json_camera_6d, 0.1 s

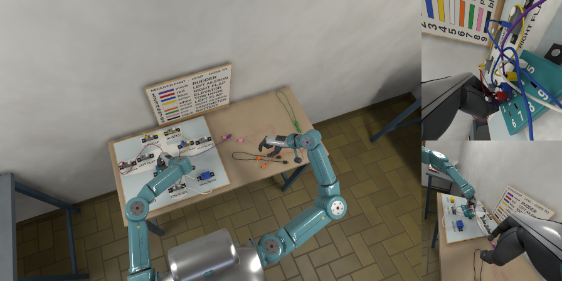R 247 52 1204, -27 53 81, -84 -53 7, 15, tips 15 25 125, 15 68 126, 7 43 74. L -261 137 1377, -52 57 64, 46 81 -35, 0, tips 13 -41 124, 15 -66 125, 7 -45 63. Base. Camera 1356, -2 -43 -90
{"right": {"position": [0.247, 0.052, 1.204], "rotation": [-0.468, 0.661, -0.587, -0.843, -0.534, 0.070], "gripper": 0.015, "thumb": [0.015, 0.025, 0.125], "index": [0.015, 0.068, 0.126], "middle": [0.007, 0.043, 0.074]}, "left": {"position": [-0.261, 0.137, 1.377], "rotation": [0.718, -0.115, 0.687, 0.463, 0.815, -0.349], "gripper": 0.000, "thumb": [0.013, -0.041, 0.124], "index": [0.015, -0.066, 0.125], "middle": [0.007, -0.045, 0.063]}, "base": [0.000, 0.000, 0.000]}

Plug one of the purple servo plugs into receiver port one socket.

{"right": {"position": [0.246, 0.052, 1.204], "rotation": [-0.468, 0.661, -0.586, -0.843, -0.534, 0.071], "gripper": 0.015, "thumb": [0.015, 0.025, 0.124], "index": [0.015, 0.067, 0.125], "middle": [0.007, 0.043, 0.074]}, "left": {"position": [-0.261, 0.142, 1.383], "rotation": [0.741, -0.081, 0.667, 0.404, 0.847, -0.346], "gripper": 0.000, "thumb": [0.017, -0.058, 0.117], "index": [0.018, -0.047, 0.119], "middle": [0.007, -0.045, 0.064]}, "base": [0.000, 0.000, 0.000]}
